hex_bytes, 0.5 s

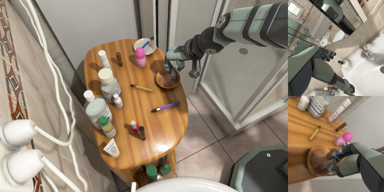R 69 577 438, 1 100 0, -83 1 55, 9, tips 13 28 104, 21 50 105, 5 49 105, -8 36 47. L 207 306 -208, 0 100 0, 82 0 57, 81, tips 13 10 103, 18 -89 104, 3 -89 105, -11 -90 102. Camera 640, -5 86 50, 100 6 0

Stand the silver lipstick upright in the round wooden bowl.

7FB80481F800800800FFF800800800800800800800800800800800800800800800800800800000800800800800800800800800800800800800
